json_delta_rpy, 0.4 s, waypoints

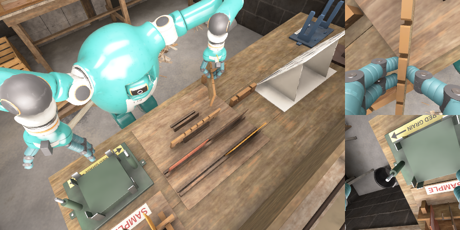R 349 -399 289, -11 -25 -96, 46 84 -28, 126, tips 0 -75 146, 12 74 147, -12 74 147. L 368 231 141, 0 -1 -100, -72 -69 1, 3, tips 0 11 145, 12 -9 147, -12 -9 146. Base. Camera 714 -305 742, -44 36 -82, 71 70 -7

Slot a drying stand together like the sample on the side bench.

{"right": {"position": {"x": -0.1, "y": 0.3, "z": 0.1}, "rotation": {"roll": -0.1, "pitch": 0.0, "yaw": 0.0}}, "left": {"position": {"x": 28.4, "y": 103.2, "z": 3.2}, "rotation": {"roll": 0.3, "pitch": 0.0, "yaw": 25.5}, "grip": 0.00, "thumb": {"thumb_x": 0.0, "thumb_y": -21.1, "thumb_z": -11.6}, "index": {"index_x": 0.0, "index_y": 18.6, "index_z": -9.0}, "middle": {"middle_x": 0.0, "middle_y": 15.7, "middle_z": -7.6}}, "base": {"forward": 0.0, "left": 0.2, "turn_left": 0.0}}
